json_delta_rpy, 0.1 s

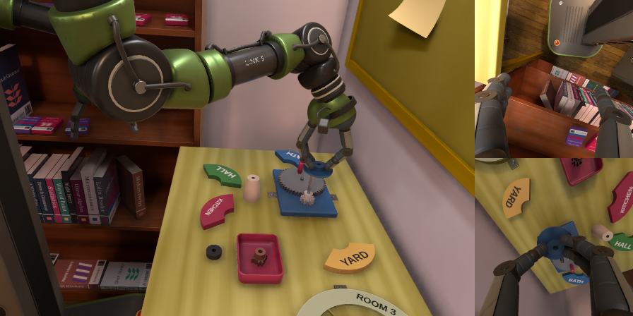R 544 -100 965, 0 0 -100, -82 58 0, 19, tips 0 -17 145, 12 18 146, -12 19 146. L 106 221 913, 10 0 -100, -100 0 -10, 126, tips 0 75 145, 12 -74 147, -12 -74 147. Camera 174 -642 1339, 28 81 -51, 96 -29 7

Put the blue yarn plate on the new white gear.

{"right": {"position": {"x": 4.5, "y": 9.4, "z": -5.1}, "grip": 0.03}, "left": {"position": {"x": 0.3, "y": 0.3, "z": -0.1}}}
